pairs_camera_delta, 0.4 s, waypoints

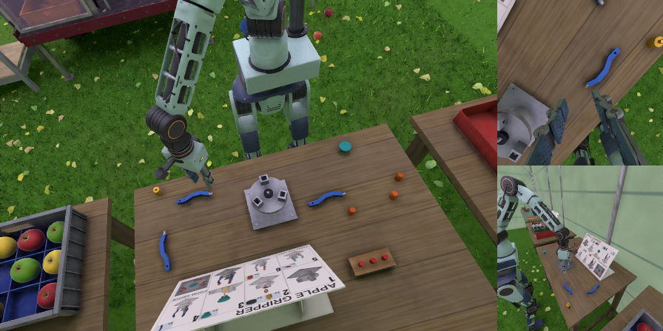R -144 44 831, 13 49 86, -91 -29 30, 44. Base. Camera 1725, -12 -49 -86

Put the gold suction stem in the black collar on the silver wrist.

position x=-148 y=-9 z=+34 rotation rx=+0.8 ry=+2.1 rz=+3.8 grip=+8 | base forward=+0 left=+0 turn_left=+0.0
